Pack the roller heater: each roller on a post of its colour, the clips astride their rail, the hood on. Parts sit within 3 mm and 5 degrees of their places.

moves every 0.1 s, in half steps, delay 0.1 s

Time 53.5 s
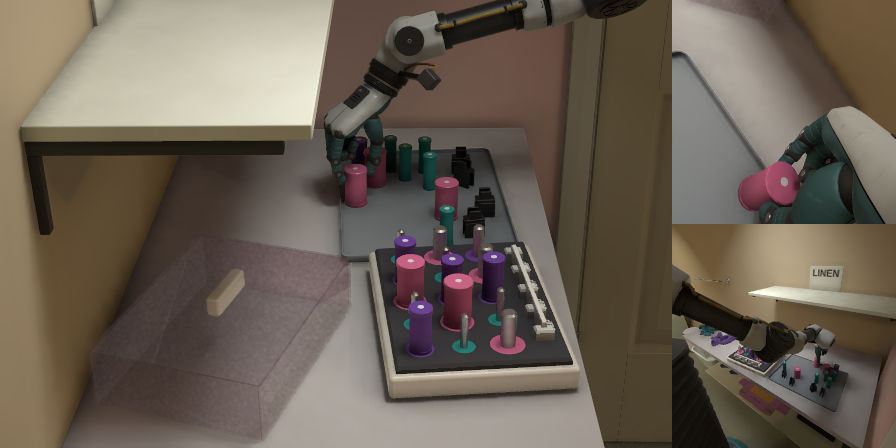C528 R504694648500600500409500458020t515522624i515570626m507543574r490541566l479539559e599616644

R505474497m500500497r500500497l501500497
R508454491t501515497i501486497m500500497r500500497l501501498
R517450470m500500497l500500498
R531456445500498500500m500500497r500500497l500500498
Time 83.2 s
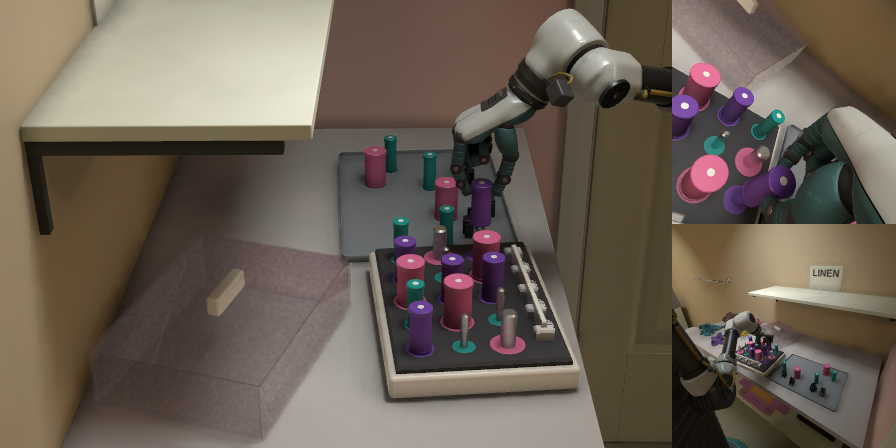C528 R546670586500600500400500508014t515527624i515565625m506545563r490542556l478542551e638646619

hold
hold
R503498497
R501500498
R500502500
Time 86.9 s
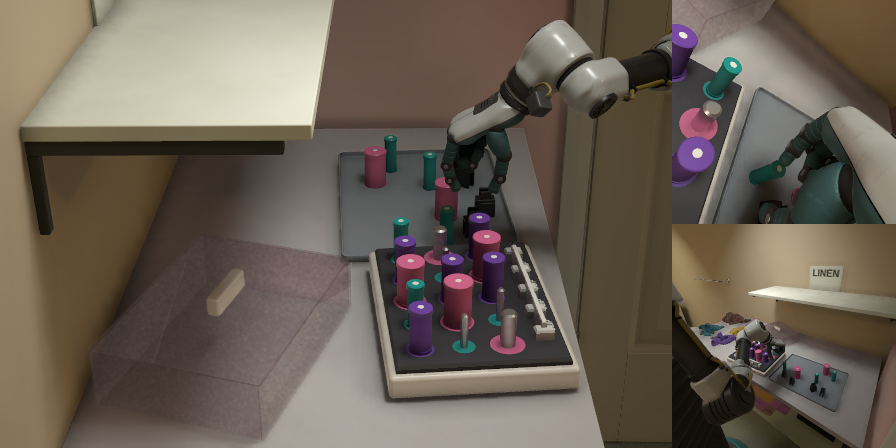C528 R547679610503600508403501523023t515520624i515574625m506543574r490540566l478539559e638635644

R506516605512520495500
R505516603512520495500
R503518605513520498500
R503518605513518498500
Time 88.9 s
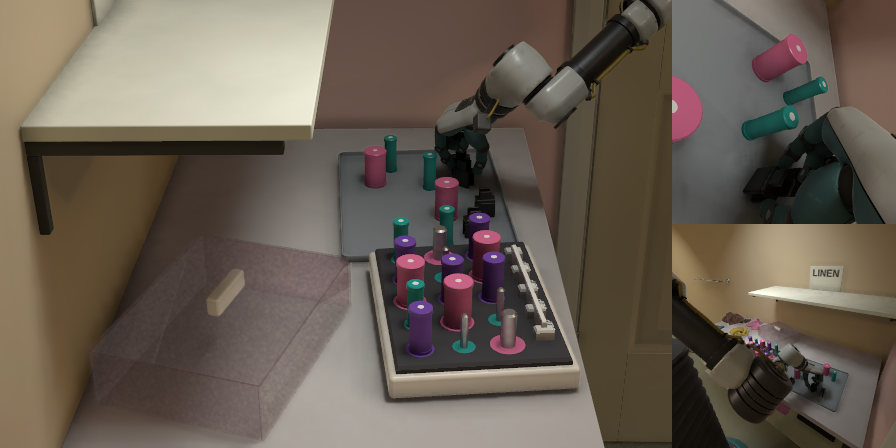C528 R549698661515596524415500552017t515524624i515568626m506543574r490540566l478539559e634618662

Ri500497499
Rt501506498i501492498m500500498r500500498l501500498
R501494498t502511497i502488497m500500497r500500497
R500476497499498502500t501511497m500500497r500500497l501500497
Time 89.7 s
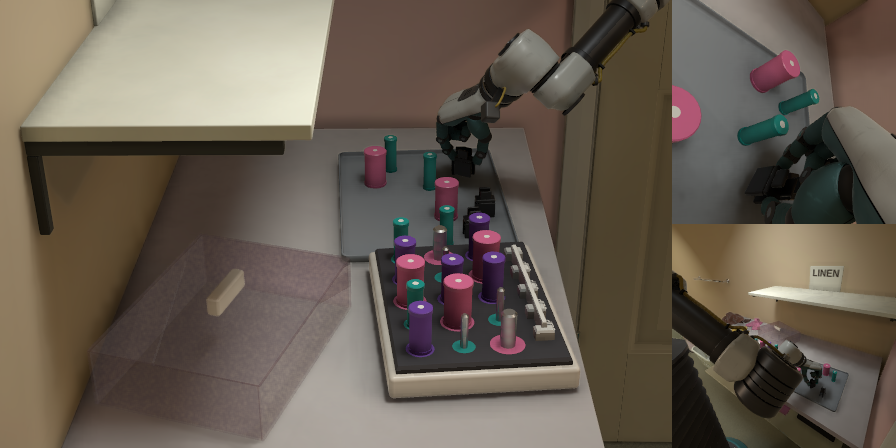C528 R550691657511596525409499542014t515526624i516566625m507544569r490540561l479539555e632610668

R507490448500464500500m500500497r500501497l500500498
R507490448498462499500
R506484450500462500500i501489497m500500497r500501498l500501498
R504472451500462500500
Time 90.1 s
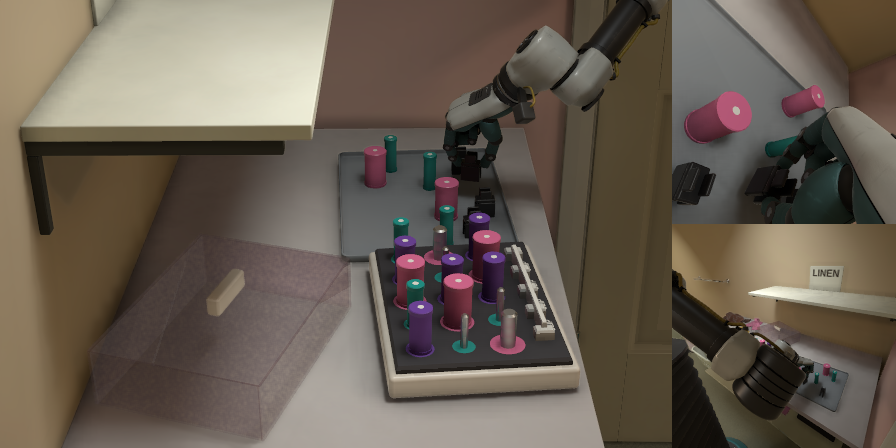C528 R551689647504596527401499516014t515526624i516566625m507544566r490541558l479540553e634607670

R506466450500464500500t502511498m500501497r499501498l500501499
R507472448500464500500
R507482448500462500500
R507488448500462500500r500502499l500501499
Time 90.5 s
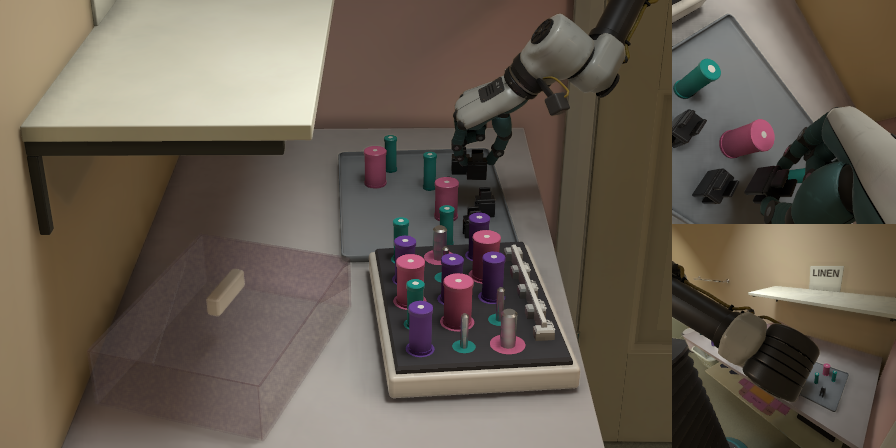C528 R552684637496596528401499489015t516526624i515566625m507545563r490541556l479541552e630598674

R506492450498462499500
R506496450498462499500
R506498450501462498500
R507500448500464500500
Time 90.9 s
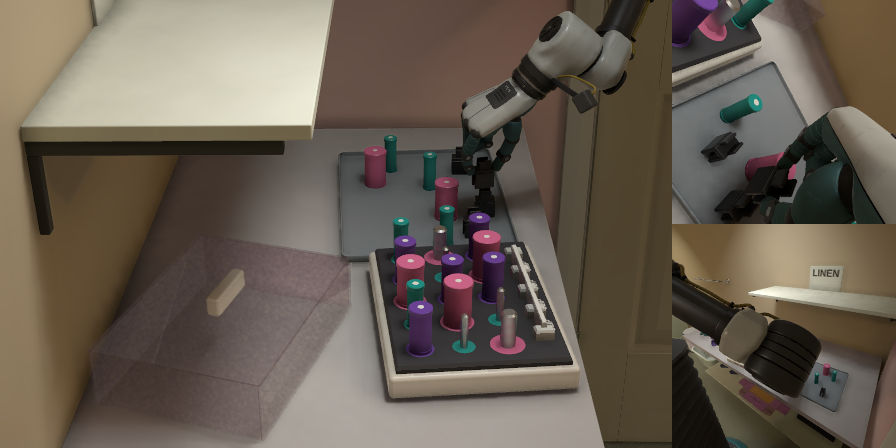C528 R553683627489596526408500462015t516526624i515566625m507545563r490543556l478542551e632599674

R505498447500462500500
R506498450500462500500
R506498450500462500500
R506500450500462500500
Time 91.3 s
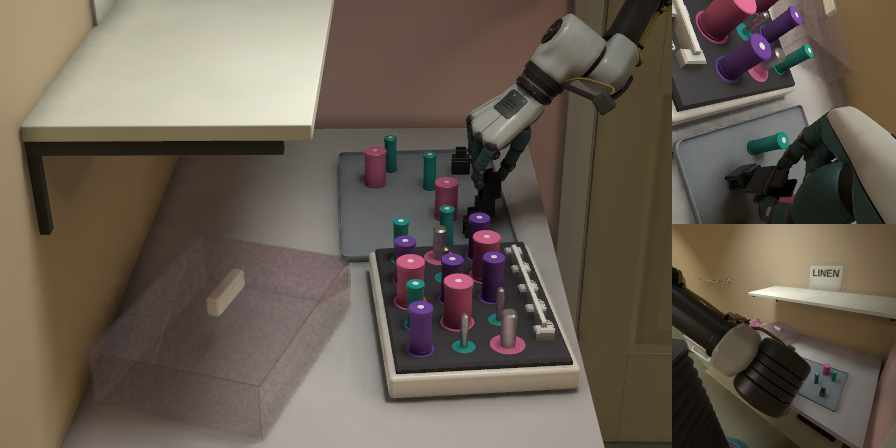C528 R554683616482596522422500438015t516526624i515566625m507545563r490543556l478542551e635606672

R506500450500462500500
R506498450501462498500
R506498450501462498500
R504496451500462500500t500511497
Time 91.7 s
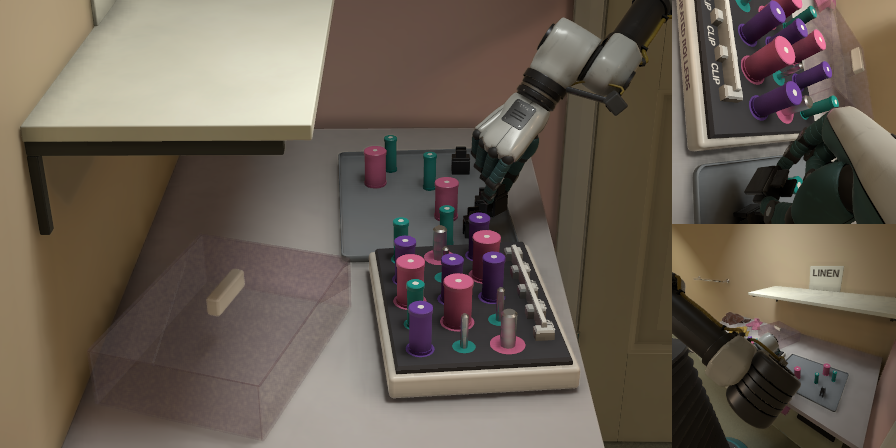C528 R555683606477596517442500419015t516526624i515566625m507545563r490543556l478542551e637612668

R506492450500462500500
R506480450500462500500
R507468451500462500500
R505466454501462498500
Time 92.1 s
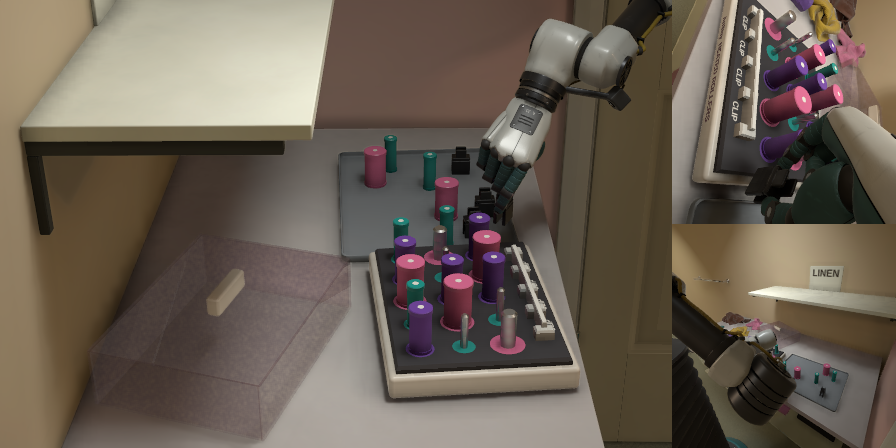C528 R557679596473596510466500406015t515526624i515566625m507545563r490543556l478542551e633613666

R504470451500462497500
R504482451498462499500
R504496451500462500500
R506504450500462500500
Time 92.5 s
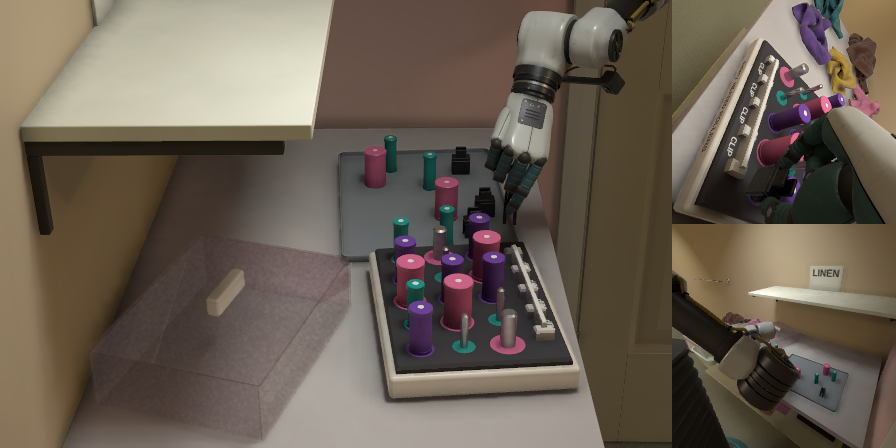C528 R557676586472596502494500400015t515526624i515566625m507545563r490543556l478542551e628618662

R506506453500464500500
R504514461500472500500
R502522473500480500500
R502516486
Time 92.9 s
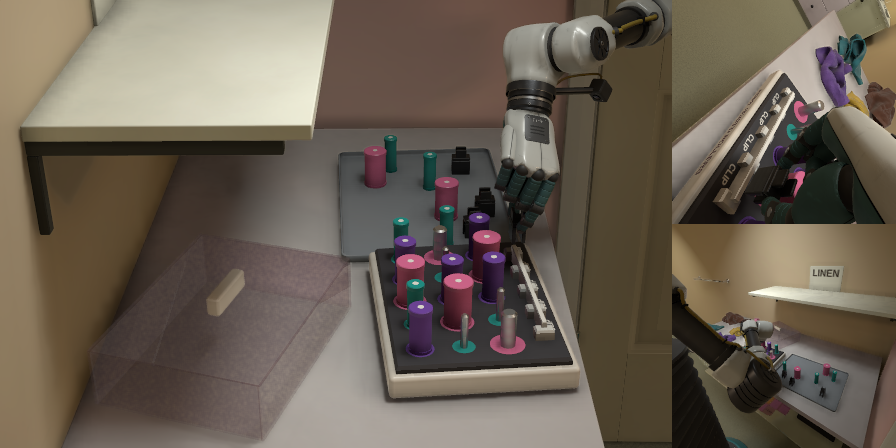C528 R558679578472596496515500401015t515526624i515566625m507545563r490543556l478542551e629629650

hold
R500498500501500498500
hold
R501498498
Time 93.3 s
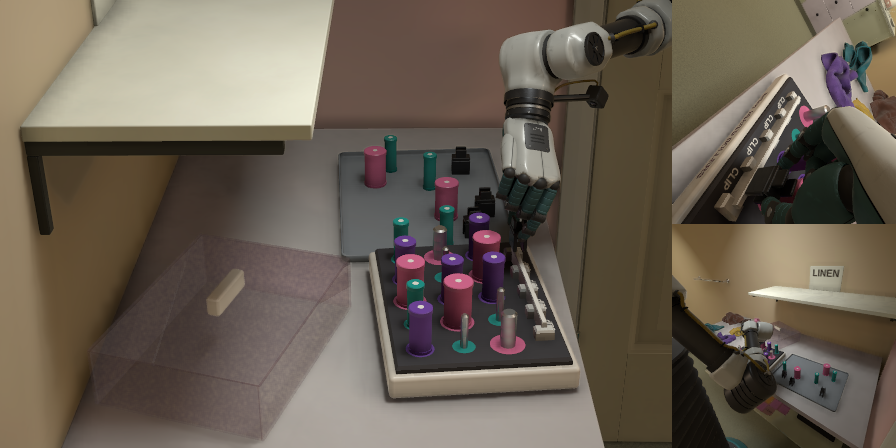C528 R558680577473596496516500401015t515526624i515566625m507545563r490543556l478542551e629630649

hold
R501502496499502502500
R501506496
R501512498499502502500
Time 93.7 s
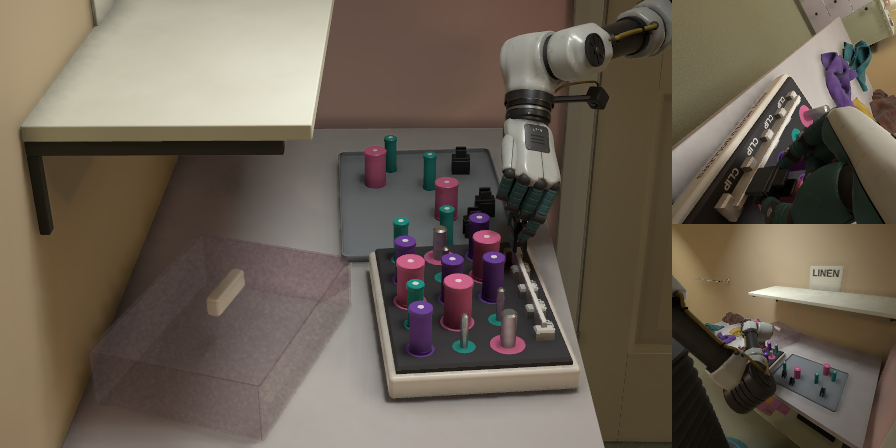C528 R558681577472596496515500401015t515526624i515566625m507545563r490543556l478542551e629630649

R501516498
R501520498
R501520496
R500518497
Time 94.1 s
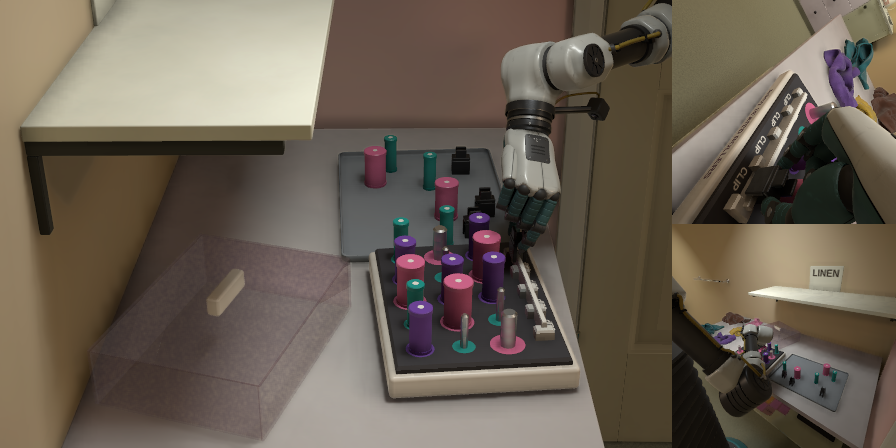C528 R559686577472596495514499401015t515526624i515566625m507545563r490543556l478542551e631632646

R500512497t501508498i501492498
R498506499t500503500i500497500
R501502498t500499500i500501500
R501500498t500497500i500504500
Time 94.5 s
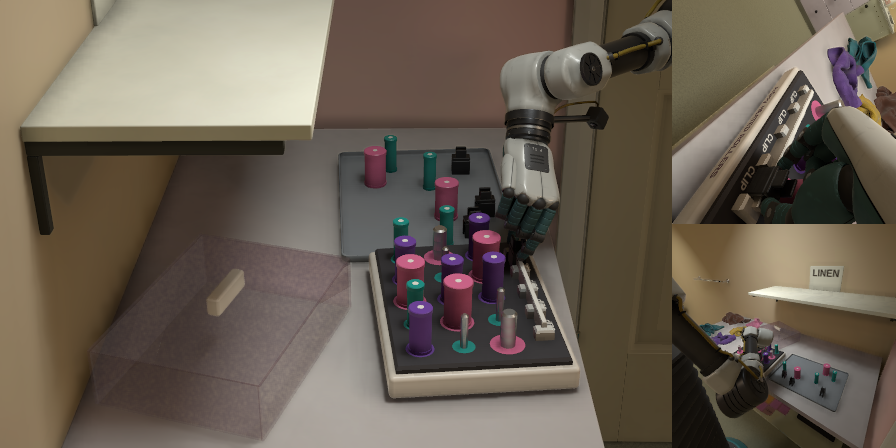C528 R559688577472596495515499401017t515524624i515567625m507545563r490543556l478542551e632633645

Rt500496500i500505500
hold
hold
R496476502500502500500i500503500
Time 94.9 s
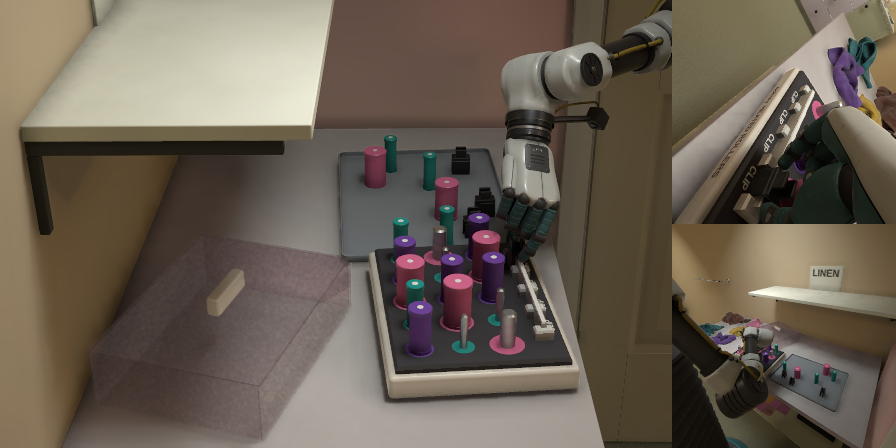C528 R559688577472596495515499401022t515521624i515570625m507545563r490543556l478542551e632633645

R492454509498506499500t500497500i500507500m500500502r500499501l500499501
R484448528498514496500i500505500m500499506r500499502
R476458550498524496500r500498506l501498505
R465466567497532495500m500500506r500499504l501499504
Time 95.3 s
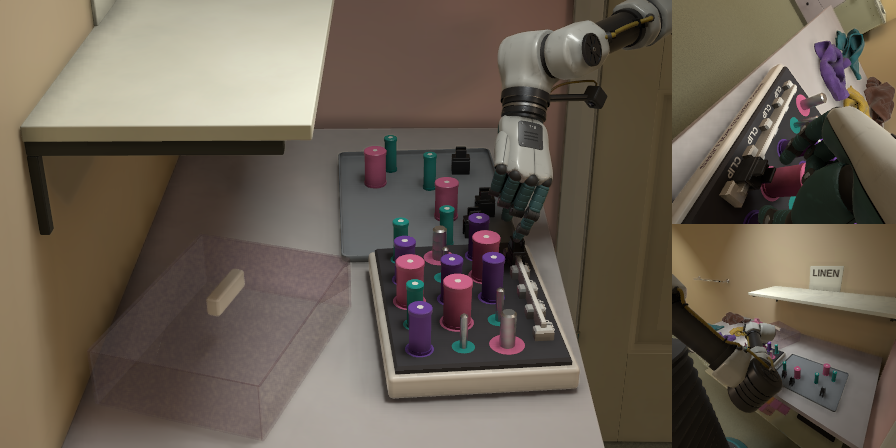C528 R555679583473596497504498400027t514518624i515576625m507544568r490541558l478540553e626621658

R460476576495536493500m500500506
R459492573495534493500r500498503l500500502
R463510566497532495500r500498503
R465532560497530495500r500499503l500500502
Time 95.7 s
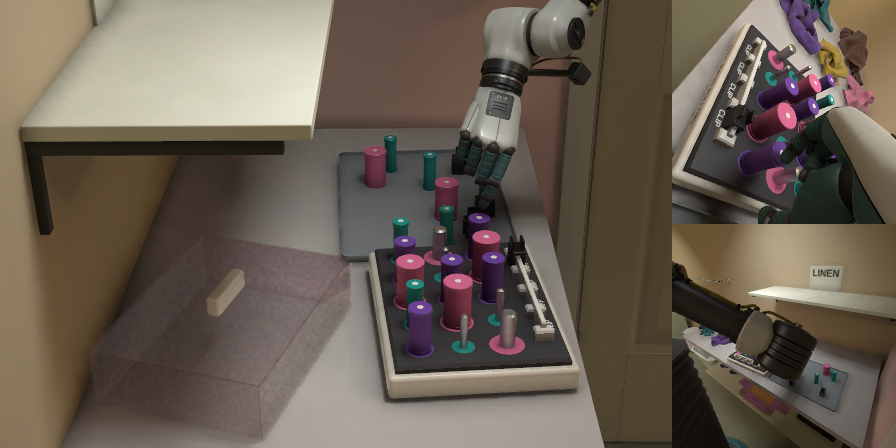C528 R547677599478598500480495402027t514518624i515576625m507544574r490539563l478539557e618600669

R468546559497528495500r500500502l500500502
R466538565497530495500
R461516571498534493500r500501501l500500502
R458502577498536493500r500501501l501500501
